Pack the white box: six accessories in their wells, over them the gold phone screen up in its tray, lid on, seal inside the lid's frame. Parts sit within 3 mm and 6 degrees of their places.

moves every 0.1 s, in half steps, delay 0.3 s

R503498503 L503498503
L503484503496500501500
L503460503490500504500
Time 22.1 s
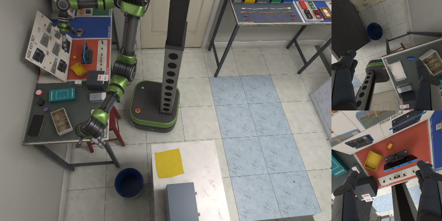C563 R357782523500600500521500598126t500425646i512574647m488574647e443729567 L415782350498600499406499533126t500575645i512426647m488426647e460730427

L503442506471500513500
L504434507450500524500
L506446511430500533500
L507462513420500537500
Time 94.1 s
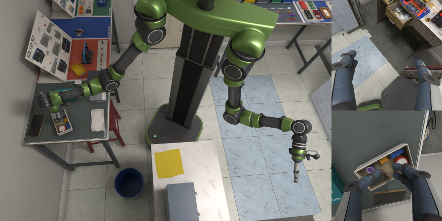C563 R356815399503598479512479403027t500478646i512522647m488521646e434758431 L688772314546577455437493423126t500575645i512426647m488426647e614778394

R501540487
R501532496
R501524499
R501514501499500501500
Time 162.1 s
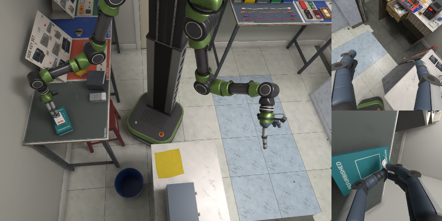C563 R352808399536567435531426441000t500494644i512506646m488506646e411748470 L644747349547577456438493422126t500575645i512426647m488426647e569753428

R492526517
R496516510
R497508506
hold
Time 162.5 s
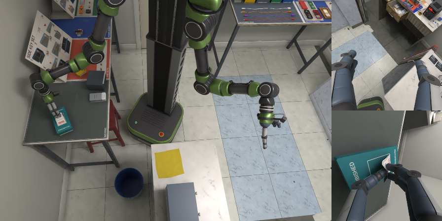C563 R350815402536567435531425441000t500494644i512506646m488506646e410748470 L644747349547577456438493422126t500575645i512426647m488426647e569753428

hold
hold
hold
R501500501501500501500
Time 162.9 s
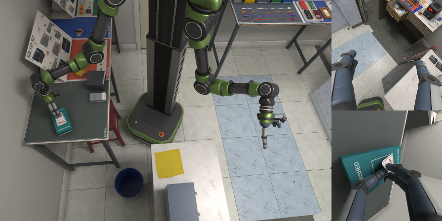C563 R350816403535567435531426441000t500494644i512506646m488506646e409748471 L644747349547577456438493422126t500575645i512426647m488426647e569753428

R501500501510500507500
R503502500520500511500
R501500499529500516500
R503500497533500518500
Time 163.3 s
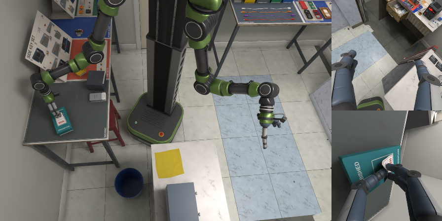C563 R350816403535568435532427440000t500494644i512506646m488506646e409748471 L644747349547577456438493422126t500575645i512426647m488426647e569753428

R503498497534500519500
R503498497533500518500
R503498497524500512500
R501498499514500508500
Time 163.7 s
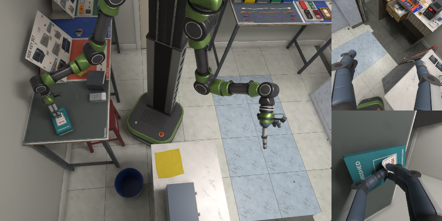C563 R350817403530578445537438431000t500494644i512506646m488506646e411748469 L644747349547577456438493422126t500575645i512426647m488426647e569753428

hold
hold
hold
hold
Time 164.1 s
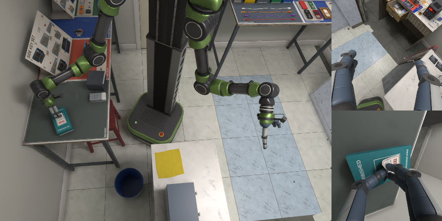C563 R350817403524586456541449424000t500494644i512506646m488506646e412748466 L644747349547577456438493422126t500575645i512426647m488426647e569753428

R503494497513500507500t500503499i500496498m500496498
R507490493527500515500t500499500i500499500m500499500
R508490489539500520500t500498500i500502500m500502500
R508496489546500525500t500497500i500503500m500503500
R507500490547500526500t500496500i500505500m500504500
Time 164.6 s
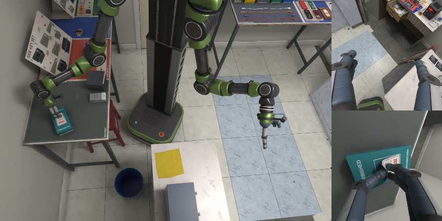C563 R350817402523588458541453422000t500494644i512506646m488506646e412747464 L644747349547577456438493422126t500575645i512426647m488426647e569753428

R505504491547500526500t500491500i500509500m500509500
R504506496546500527500t500485501i500512501m500512501
R504508496544500526500t500484501
R503508497539500523500t500486501
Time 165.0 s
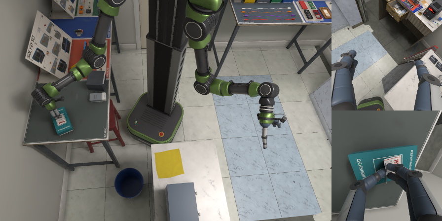C563 R351817401513596477545473415000t500491644i512509646m488508646e413746459 L644747349547577456438493422126t500575645i512426647m488426647e569753428

R501508499533500518500t500491500i500503500m500503500
R500506500t500495500m500502500
Rt500499500
R500504503t500497500i500499500m500499500
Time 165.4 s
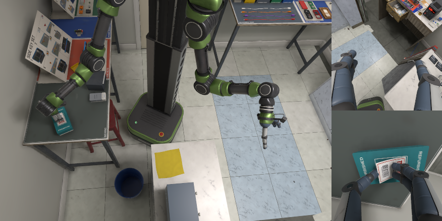C563 R351818400500600500547500412027t500475645i512519647m488519647e412742450 L644747349547577456438493422126t500575645i512426647m488426647e569753428

R500504503501500501500t500504499i500496499m500496499
Rt500509498i500493498m500493498
Rt500512497i500492497m500492497
Ri500493498
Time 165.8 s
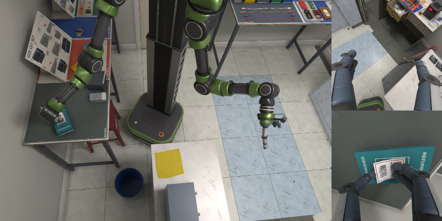C563 R351818400495599509547510412033t500470645i512520646m488520646e412738446 L644747349547577456438493422126t500575645i512426647m488426647e569753428

Rt500507499i500495499m500494499
Rt500498503i500508503m500508503
R500498503t500490504i500514503m500514503
Rt500478503i500522502m500523502
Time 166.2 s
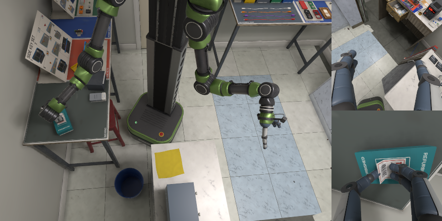C563 R351819400495599510547511412016t500480643i512513644m488513644e412738446 L644747349547577456438493422126t500575645i512426647m488426647e569753428

Rt500475501i500524501m500524501
Rt500478499i500523500m500522500
Rt500493499i500520500m500519500
Rt500503500i500516500m500515500
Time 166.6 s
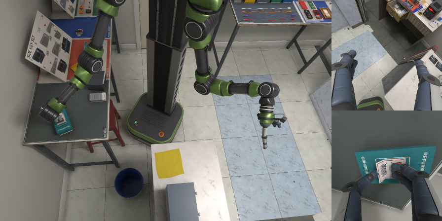C563 R351819400495599509547511412031t500473646i512521646m488521646e412738446 L644747349547577456438493422126t500575645i512426647m488426647e569753428

Rt500507500
Rt500506500
Ri500506501m500505501
Ri500504501m500503501
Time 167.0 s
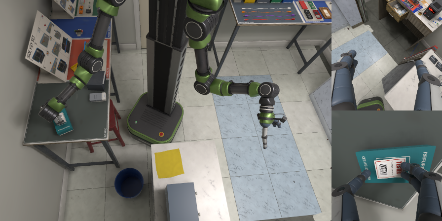C563 R351818400495599509547510412067t500456645i512540645m488540646e411739446 L644747349547577456438493422126t500575645i512426647m488426647e569753428

Ri500500501m500499501
Ri500499501m500498501
Ri500498501m500497501
Ri500498501m500497501
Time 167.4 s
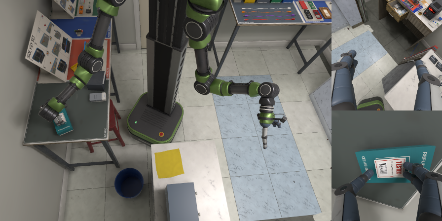C563 R351818400495600509547510412065t500462646i512544646m488544646e412739446 L644747349547577456438493422126t500575645i512426647m488426647e569753428

Ri500497501m500496501
Ri500497501m500496501
Ri500496501m500495501
Ri500496501
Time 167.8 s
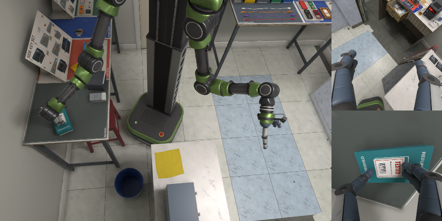C563 R351818400495600508547510412062t500462645i512541646m488541647e412739446 L644747349547577456438493422126t500575645i512426647m488426647e569753428

Ri500496501m500495501
Ri500495500m500495500
Ri500495500m500494500
Ri500495500
Ri500495500m500494500
hold
Ri500495500m500494499
R500506508t500494500i500501500m500500499
R500500506501500499500t500491500i500506500m500505500
R503492503499500499500i500508500m500508500
R506490497491500495500i500509500m500508500
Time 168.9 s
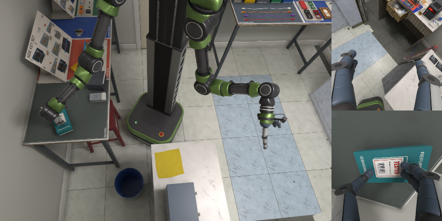C563 R351818400495600508547509412059t500461646i512538647m488538647e412739446 L644747349547577456438493422126t500575645i512426647m488426647e569753428

R508490491487500493500i500507500m500507500
R508498491486500492500t500499500i500503500m500503500
R506506494489500495500
R503512497i500499500
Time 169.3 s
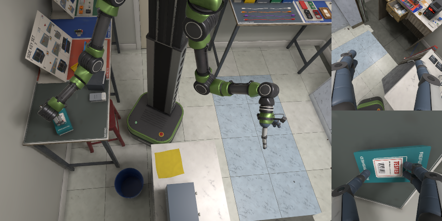C563 R352817399497600505547506412076t500453646i512546647m488546647e412740447 L643747349547577456438493422126t500575645i512426647m488426647e569753428

R500516500
R499516501
R499514501
hold
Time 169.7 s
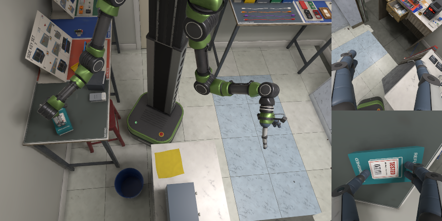C563 R353818398500600501547501412077t500453646i512547647m488547647e412740448 L644747349547577456438493422126t500575645i512426647m488426647e569753428

hold
hold
hold
Rt500510500
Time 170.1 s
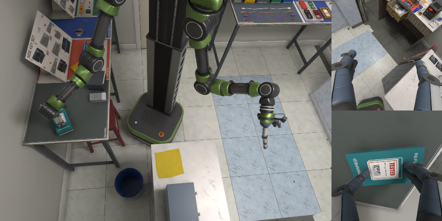C563 R353819398500600499547500412076t500453646i512546647m488546647e412740448 L644747349547577456438493422126t500575645i512426647m488426647e569753428

Rt500514500
hold
Rt500507500
Rt500501500
Rt500498500i500501500m500501500
hold
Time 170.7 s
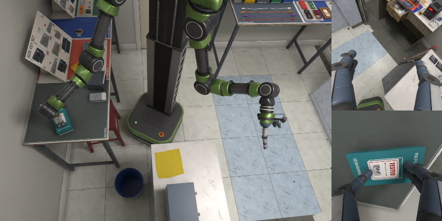C563 R353819398500600500547500412069t500461646i512547646m488547647e412740448 L644747349547577456438493422126t500575645i512426647m488426647e569753428

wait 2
Rt500513500
Rt500514500
hold
Rt500511499i500499500m500499500
R501512499499500499500t500509499i500497500m500497500
hold
